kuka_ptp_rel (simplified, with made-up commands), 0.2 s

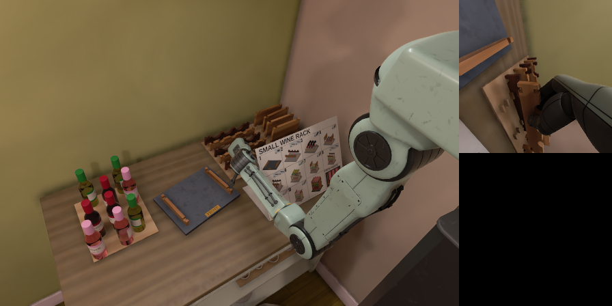R joints -6 4 88 -44 -48 -3, 644 -80 92, 19 -70 -69, 98 20 7, 6, tips 20 43 148, 30 69 149, 9 67 150, -13 50 69. Torso joints 833. Base. Camera -141 429 1012, 63 -34 -70, -42 -91 6

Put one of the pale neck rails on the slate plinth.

PTP_REL {A1 -0.02, A2 0.00, A3 0.08, A4 0.03, A5 -0.06, A6 -0.05}
GRIP(0.0)
SET_ring({ring_x 0.0, ring_y 1.2, ring_z -0.7})
